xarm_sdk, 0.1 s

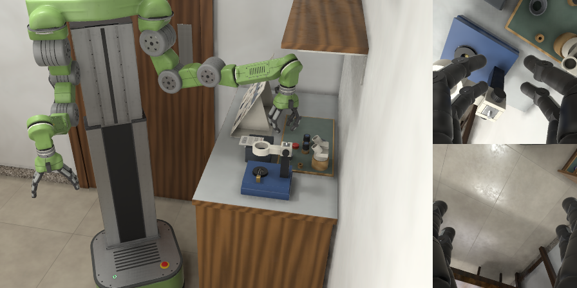R 372 -268 123, 0 0 -100, 0 100 0, 126, tips 18 -74 147, 18 74 147, -18 74 147, -18 -74 147. L 397 612 232, 0 -2 -100, 1 100 -2, 41, tips 19 29 147, 18 -29 146, -18 -29 147, -18 28 147. Base. Camera 1807 -93 1155, -80 24 -54, 30 95 -1
right.set_servo_cartesian([372.3, -267.8, 123.5, -180.0, -0.1, -180.0])
right.set_gripper_position(850)
right.move_thumb(18.4, -73.8, 146.7)
right.move_index(18.4, 73.7, 146.7)
right.move_middle(-18.4, 73.7, 146.7)
right.move_ring(-18.4, -73.6, 146.7)
left.set_servo_cartesian([396.8, 611.6, 231.6, -179.0, -0.2, 179.7])
left.set_gripper_position(279)
left.move_thumb(18.6, 28.6, 146.7)
left.move_index(18.4, -28.7, 146.3)
left.move_middle(-18.4, -28.5, 147.0)
left.move_ring(-18.4, 28.5, 146.8)
base.move(0.0, 0.0, 0.0)

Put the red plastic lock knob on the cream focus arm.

right.set_servo_cartesian([372.1, -269.4, 123.1, -180.0, -0.1, -180.0])
left.set_servo_cartesian([396.8, 609.7, 232.7, -179.0, -0.2, 179.7])
left.set_gripper_position(278)
left.move_thumb(18.6, 28.7, 147.0)
left.move_index(18.4, -28.8, 146.2)
left.move_middle(-18.4, -28.9, 147.1)
left.move_ring(-18.4, 28.8, 146.9)
base.move(0.1, 5.3, 0.0)
